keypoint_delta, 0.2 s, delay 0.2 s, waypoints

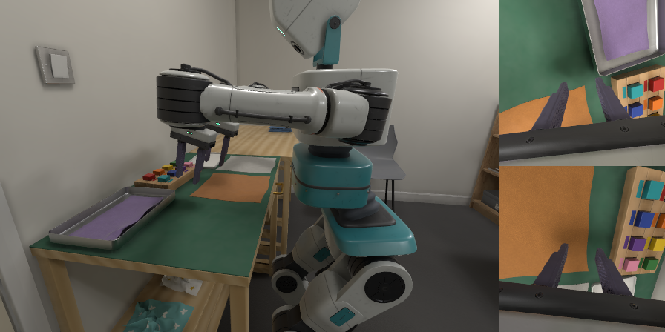R -138 268 907, -22 97 9, -92 -24 31, 51. L -199 269 730, -23 97 9, -92 -24 31, 51. Base. Camera 357, 0 31 95, 100 1 0

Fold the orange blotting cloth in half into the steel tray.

R542502535528497492522513482 L557502529521513484527497493 B500500501
